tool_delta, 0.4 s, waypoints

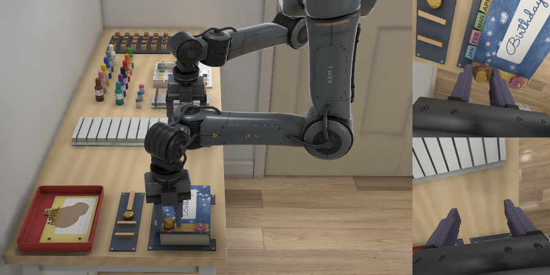R -48 749 1269, 0 100 0, 100 0 -1, 75. L -78 807 927, 0 100 0, 99 0 15, 31. Base. Camera 872, 0 54 84, 100 -1 0

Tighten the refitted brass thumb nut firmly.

R500500500 L500500500500500391499 B500500500
